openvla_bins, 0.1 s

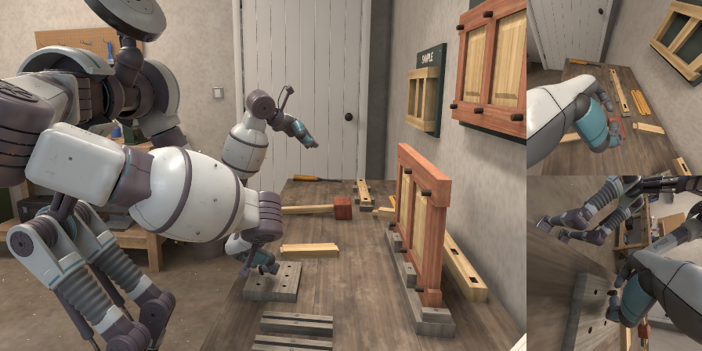R -3 222 943, 45 63 64, -76 -11 64, 9, tips 24 37 133, 26 79 135, 9 54 93. L 185 -96 1349, 71 70 -11, -20 4 -98, 12, tips 24 -35 133, 26 -81 136, 9 -54 93. Base. Camera 466, -2 -98 -22

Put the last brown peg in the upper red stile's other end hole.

128 129 128 128 128 128 9 128 128 128 129 127 128 128 128 128 128 128 128 128 128 128 25 128 128 128 128 128 128 128 128 128 128 128 128
